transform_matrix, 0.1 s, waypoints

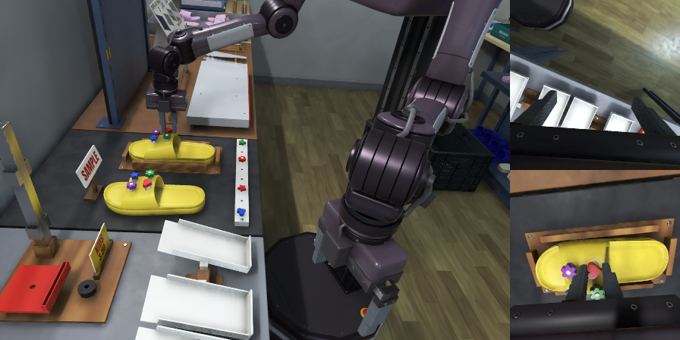R 514 -273 97, -1 -1 -100, -94 35 0, 20. L 406 461 237, 0 0 -100, 0 100 0, 110. Base. Camera 662 685 650, -34 -73 -59, -93 37 8
right matrix: -0.353 -0.936 -0.005 0.514 -0.936 0.353 -0.006 -0.273 0.007 0.003 -1.000 0.097; gripper: 0.020
left matrix: -1.000 0.000 -0.002 0.406 0.000 1.000 -0.001 0.461 0.002 -0.001 -1.000 0.237; gripper: 0.110
base: 0.000 0.000 0.000

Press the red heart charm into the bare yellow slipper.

right matrix: -0.363 -0.932 -0.002 0.515 -0.932 0.363 -0.002 -0.272 0.002 0.001 -1.000 0.095; gripper: 0.031
left matrix: -1.000 0.000 -0.001 0.405 0.000 1.000 -0.001 0.461 0.001 -0.001 -1.000 0.237
